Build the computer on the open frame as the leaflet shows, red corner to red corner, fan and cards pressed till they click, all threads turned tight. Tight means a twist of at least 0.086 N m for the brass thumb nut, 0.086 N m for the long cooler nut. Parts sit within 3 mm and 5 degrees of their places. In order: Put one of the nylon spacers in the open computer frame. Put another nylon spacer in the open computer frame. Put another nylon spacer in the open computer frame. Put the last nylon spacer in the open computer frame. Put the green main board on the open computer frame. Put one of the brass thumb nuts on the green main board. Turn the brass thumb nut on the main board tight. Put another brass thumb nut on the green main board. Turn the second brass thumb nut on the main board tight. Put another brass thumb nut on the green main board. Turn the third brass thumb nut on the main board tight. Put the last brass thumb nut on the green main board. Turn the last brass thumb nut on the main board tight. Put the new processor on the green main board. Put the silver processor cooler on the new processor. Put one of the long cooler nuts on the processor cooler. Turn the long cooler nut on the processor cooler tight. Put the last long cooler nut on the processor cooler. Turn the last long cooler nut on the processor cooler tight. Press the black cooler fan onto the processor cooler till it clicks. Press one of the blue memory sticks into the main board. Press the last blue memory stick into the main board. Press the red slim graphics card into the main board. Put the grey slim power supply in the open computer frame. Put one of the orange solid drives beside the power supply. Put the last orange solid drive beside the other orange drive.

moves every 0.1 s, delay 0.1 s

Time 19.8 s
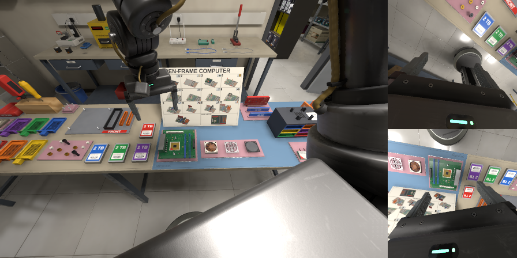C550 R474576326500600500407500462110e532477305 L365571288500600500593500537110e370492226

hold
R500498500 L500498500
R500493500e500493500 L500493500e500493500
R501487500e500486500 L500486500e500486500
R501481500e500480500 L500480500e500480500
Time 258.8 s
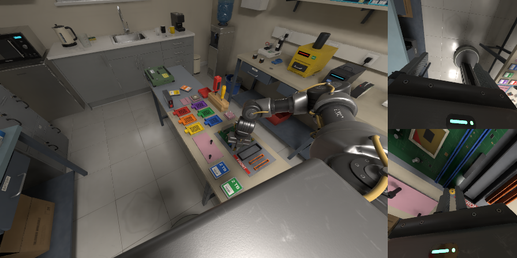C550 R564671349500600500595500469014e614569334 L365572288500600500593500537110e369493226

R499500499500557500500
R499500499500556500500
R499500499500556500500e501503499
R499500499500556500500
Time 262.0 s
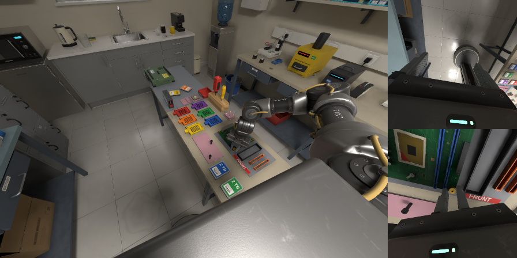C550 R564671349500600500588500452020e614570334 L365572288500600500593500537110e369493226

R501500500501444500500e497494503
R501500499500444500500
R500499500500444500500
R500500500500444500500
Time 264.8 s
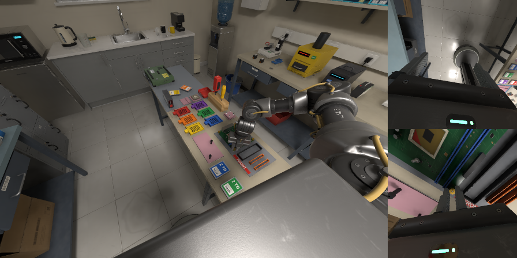C550 R564671349500600500595500468014e614569334 L365572288500600500593500537110e369493226

R499500499500557500500
R499500499500556500500
R499499499500556500500e499502500
R499499499500557500500
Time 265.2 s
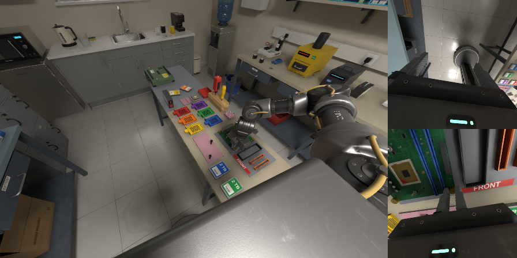C550 R564671349500600500541500409014e614571334 L365572288500600500593500537110e369493226

R499499499500557500500
R499499500500556501500
R499499500500556501500e500502499
R499499500500557500500
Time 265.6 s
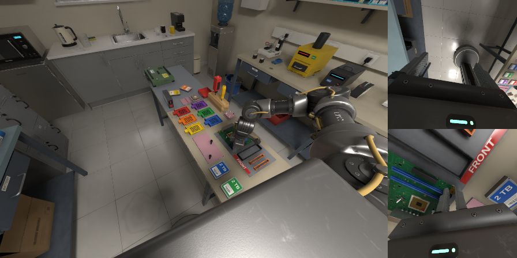C550 R564671349500600500460500408014e615573333 L365572288500600500593500537110e369493226

R499499500500557500500
R499499500500556500500
R500499500500556500500
R500499500500552500500e501501499
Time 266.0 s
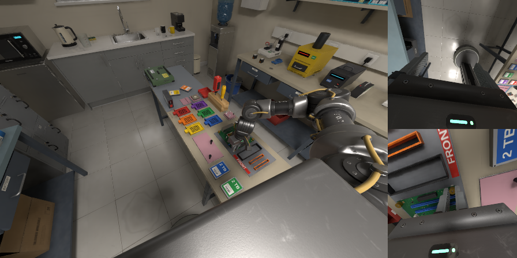C550 R564671349500600500405500469014e615574332 L365572288500600500593500537110e369493226

R500499500501534500500
hold
R500499500500502500500
hold
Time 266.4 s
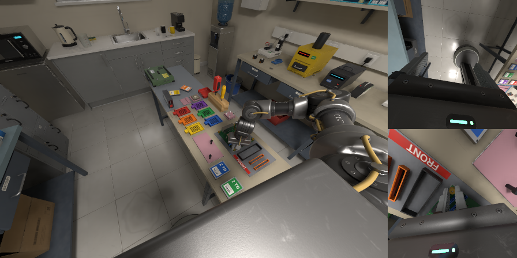C550 R564671349500600500402500519014e616575332 L365572288500600500593500537110e369493226

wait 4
R500498500
hold
hold
R500499500500477500510
R500499500500454500507
R500499500500444500500
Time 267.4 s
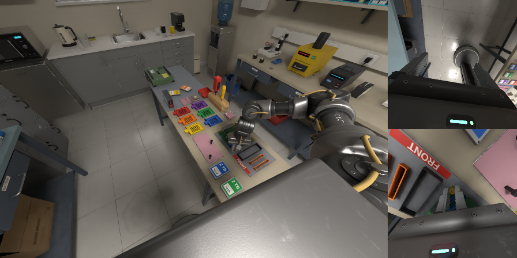C550 R564671349500600500400500506017e615575332 L365572288500600500593500537110e369493226

R500500500500444500500e498494503
R500500500500444500500
R500500500500443500500
R501500499500444500500
